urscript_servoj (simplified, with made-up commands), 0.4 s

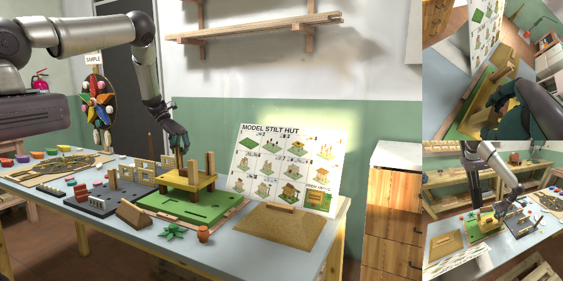R joints 11 81 40 67 97 -78 -38, 621 -3 150, -1 1 -100, -1 -100 -1, 29, tips 14 22 124, 24 66 125, 7 67 126, -10 43 56, -22 42 51. Torso joints 966. Base. Camera -244 -718 455, 82 53 -23, 54 -84 -4
servoj([0.1865, 1.4124, 0.7019, 1.1744, 1.6926, -1.3629, -0.6575])
rq_move(178)
set_thumb([0.014, 0.022, 0.124])
set_index([0.024, 0.066, 0.125])
set_middle([0.007, 0.067, 0.126])
set_ring([-0.010, 0.043, 0.056])
set_little([-0.022, 0.042, 0.051])
set_torso([0.966])
set_base([0.000, 0.000, 0.0000])

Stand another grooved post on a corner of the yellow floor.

servoj([0.2051, 1.3511, 0.7212, 1.2156, 1.7136, -1.3889, -0.6714])
rq_move(146)
set_thumb([0.015, 0.018, 0.124])
set_index([0.024, 0.075, 0.125])
set_middle([0.007, 0.075, 0.126])
set_ring([-0.010, 0.041, 0.064])
set_little([-0.021, 0.040, 0.057])
